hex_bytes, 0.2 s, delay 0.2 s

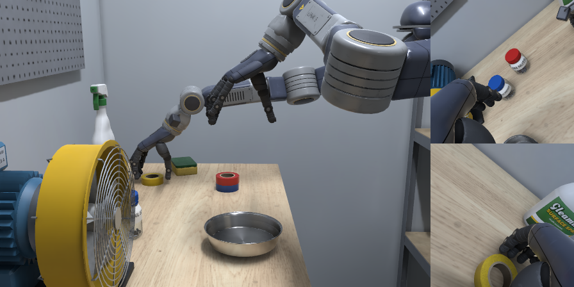R -179 370 1199, 0 100 0, -99 0 12, 72, tips 16 4 125, 21 90 126, 4 91 126, -13 89 122, -27 91 108. L 53 158 895, 0 100 0, 100 0 -6, 96, tips 15 12 123, 21 -106 124, 4 -106 125, -13 -107 122, -28 -104 102. Camera 396, 0 23 97, 100 1 0

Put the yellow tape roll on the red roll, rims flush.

7FE7FC8098008008009068027E07FB7FF8267FA7FE83B7FA8008178017FE7EB800800800800800800800000800800800800800800800800800800800800800800800
